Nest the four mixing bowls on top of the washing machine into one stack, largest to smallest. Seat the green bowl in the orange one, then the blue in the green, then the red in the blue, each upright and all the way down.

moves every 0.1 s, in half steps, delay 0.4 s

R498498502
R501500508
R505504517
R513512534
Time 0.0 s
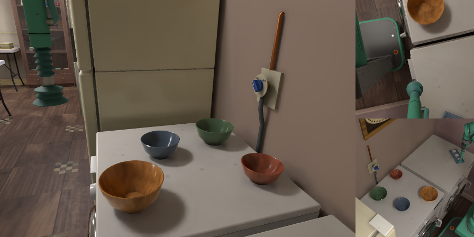C522 R472519310500600500597500524040e380454336

R522520551502500498500
R532528569
R536532583501500496500
R538536591503500495500
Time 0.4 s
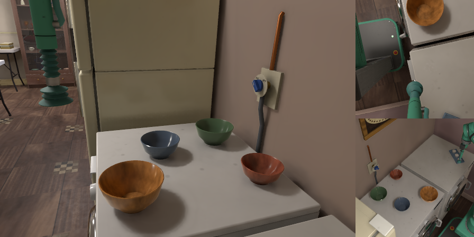C522 R473520313500600500597500524040e380454336

R538534591505500495500
R540536590505500495500
R540536592505500495500
R538534593505500495500
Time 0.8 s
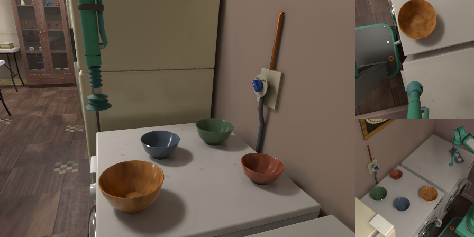C522 R480526328502600501597498524040e383454337

R538534591505500493500
R540536590505500493500
R540536590505500493500
R540536590507500493500
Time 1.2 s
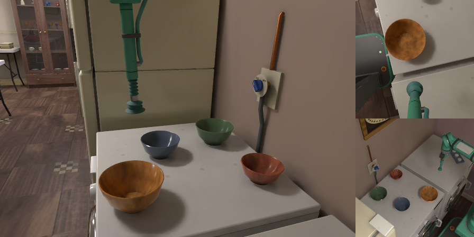C522 R489535349504600503597495524040e388455339

R537534589507500493500
R537534589505500493500
R540536590505500493500
R540536590507500493500
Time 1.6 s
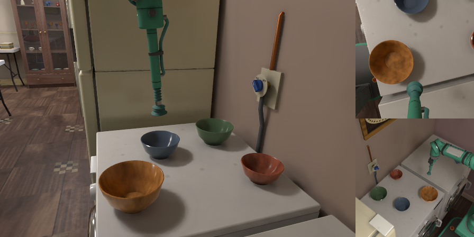C522 R497543369508599505597490524040e396457343

R540534590507500493500
R538534591507500493500
R538536591
R537534589505500495500
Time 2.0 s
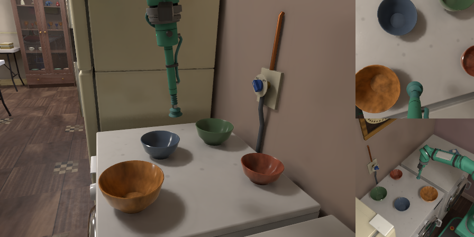C522 R505551389513599508596486524040e405460349

R540536590507500493500
R540534590507500493500
R538534591505500493500
R537534589505500493500
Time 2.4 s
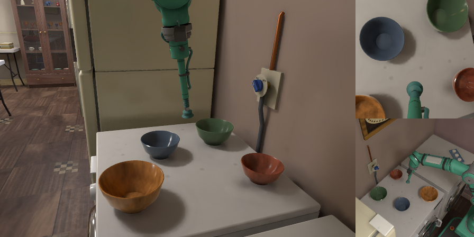C522 R514559409516598511596482523040e415466358

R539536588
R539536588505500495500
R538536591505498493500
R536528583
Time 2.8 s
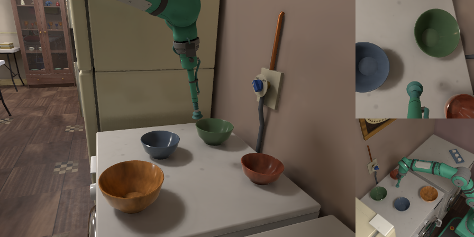C522 R522567429520597514595477522040e424474368

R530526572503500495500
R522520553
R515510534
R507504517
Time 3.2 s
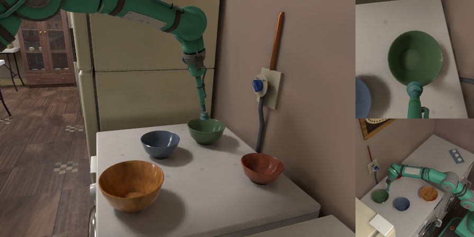C522 R530576449522596516594474522040e433487380

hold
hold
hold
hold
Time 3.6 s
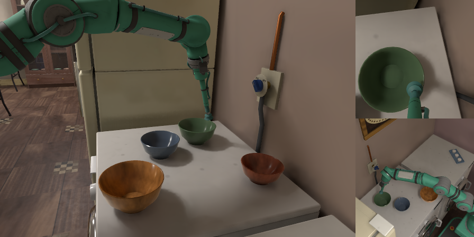C522 R535580459524596517594473522040e439500388

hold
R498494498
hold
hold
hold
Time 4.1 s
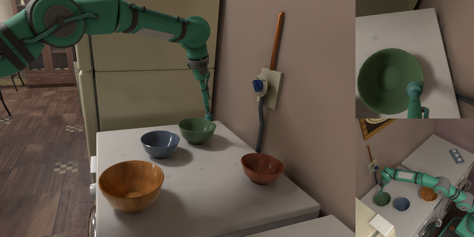C522 R535580460524595518594472522040e439500388

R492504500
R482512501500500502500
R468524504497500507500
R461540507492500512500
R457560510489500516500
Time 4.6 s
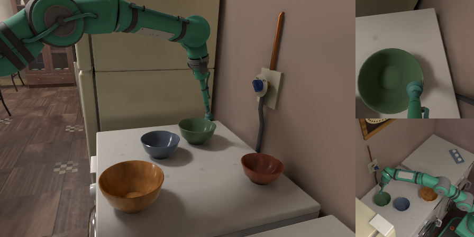C522 R535580459524595518594472522040e439500388

R463572509487500519500
R479568506490500514500
R493558505495500507500
R498538502498500502500
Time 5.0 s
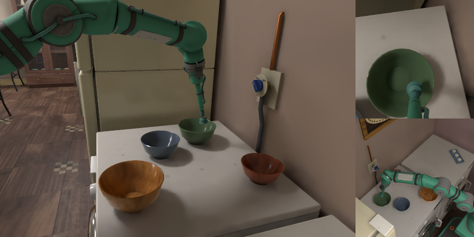C522 R529586460519597515595477523040e439500390

R500526502500500500460
R500516502
R500516500
R500510500
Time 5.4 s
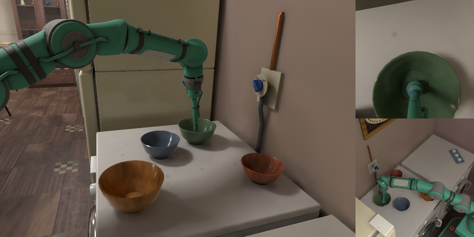C522 R524601462510599508597489524040e443513395

R498506498
hold
R500504502
hold
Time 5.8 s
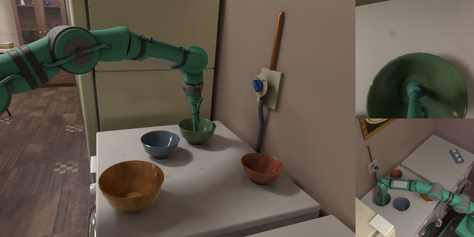C522 R525605462510599508597489524000e443515396

hold
R500492502
R500478500
R499448496
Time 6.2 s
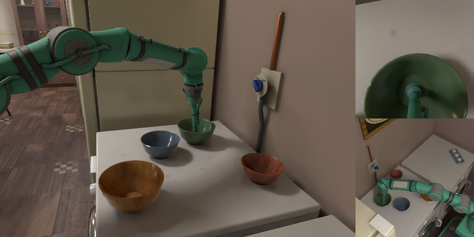C522 R524606462510599508597489524000e444516396

R496426489
R485416472500500500500
R475418454
R466432441
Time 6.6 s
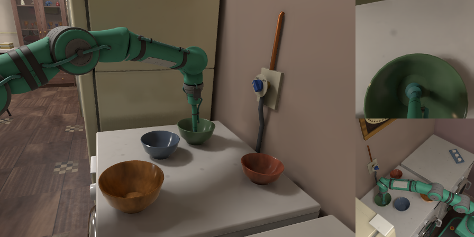C522 R524605462509599507597489524000e443515396

R463456434498500502500
R460472426
R456478421
R451484416
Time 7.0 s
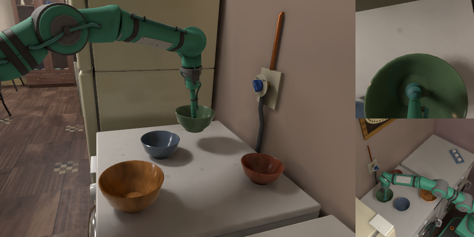C522 R521588456510599508596489524000e439501391

R450492410
R448496408496500503500
R448496408
R448498408
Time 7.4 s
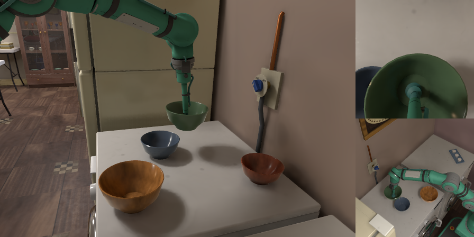C522 R513581440509599508597489524000e429484379

R450498408
R450498408498500502500
R448498408496500503500
R448498408
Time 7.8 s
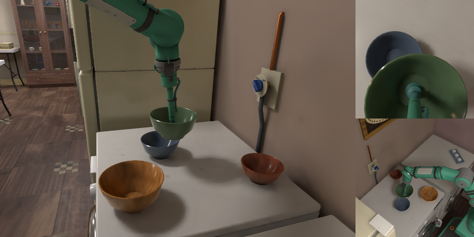C522 R502580419508599507597490524000e418471366

R451496412
R454496419
R462498430e462480473
R474498450
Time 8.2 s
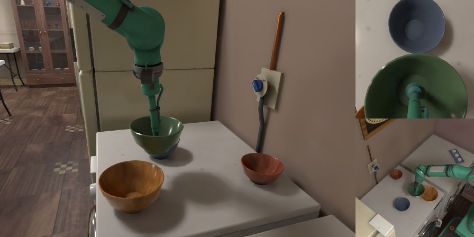C522 R490581398508599507597491524000e407463355

R485498472
R492500489
hold
hold
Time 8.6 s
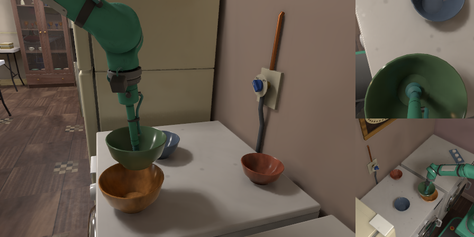C522 R481580380508600506597491524000e396458346

hold
hold
hold
R502498502
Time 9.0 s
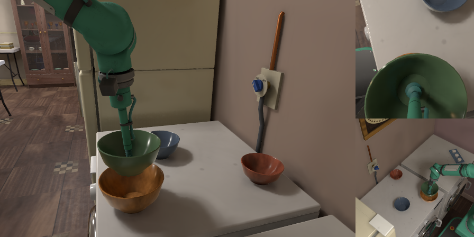C522 R478581376507600506597492524000e394457345

hold
R502498502
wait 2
R502508500
R502522498
